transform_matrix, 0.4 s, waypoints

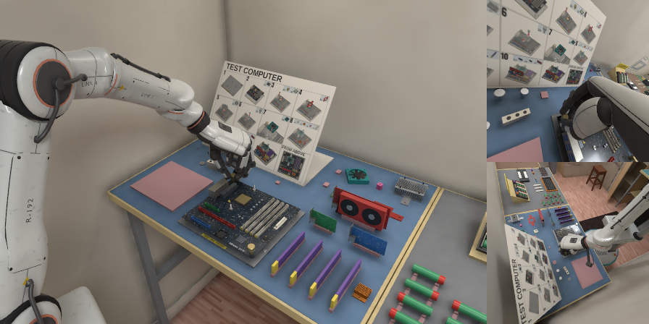R 648 258 53, 0 2 -100, 87 -50 -1, 6, tips 20 52 176, 34 79 177, 8 79 177, -14 61 80, -31 59 72. Base. Camera 165 -453 667, 49 67 -56, 79 -61 -4
matrix: 0.498 0.867 0.004 0.648 0.867 -0.498 0.019 0.258 0.018 -0.006 -1.000 0.053; gripper: 0.006; thumb: 0.020 0.052 0.176; index: 0.034 0.079 0.177; middle: 0.008 0.079 0.177; ring: -0.014 0.061 0.080; little: -0.031 0.059 0.072
base: 0.000 0.000 0.000

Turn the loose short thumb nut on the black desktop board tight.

matrix: 0.911 0.413 0.003 0.650 0.413 -0.911 0.003 0.259 0.004 -0.002 -1.000 0.054; gripper: 0.000; thumb: 0.024 0.069 0.170; index: 0.032 0.071 0.174; middle: 0.008 0.074 0.174; ring: -0.015 0.061 0.080; little: -0.030 0.059 0.072
